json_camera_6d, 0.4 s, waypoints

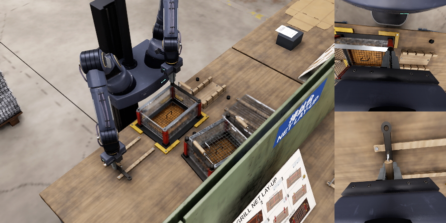R -236 249 1668, 3 66 75, 70 -55 45, 15. L 26 -164 1839, 4 66 75, 70 -55 45, 4. Base. Camera 1430, -4 -66 -75
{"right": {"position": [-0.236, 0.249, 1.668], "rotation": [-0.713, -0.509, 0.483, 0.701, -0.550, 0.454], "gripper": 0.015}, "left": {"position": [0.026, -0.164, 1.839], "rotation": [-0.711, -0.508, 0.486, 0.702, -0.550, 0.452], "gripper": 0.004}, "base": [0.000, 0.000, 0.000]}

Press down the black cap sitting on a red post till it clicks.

{"right": {"position": [-0.236, 0.249, 1.668], "rotation": [-0.713, -0.509, 0.483, 0.701, -0.550, 0.455], "gripper": 0.000}, "left": {"position": [0.027, -0.159, 1.845], "rotation": [-0.711, -0.508, 0.486, 0.702, -0.550, 0.452], "gripper": 0.007}, "base": [0.000, 0.000, 0.000]}
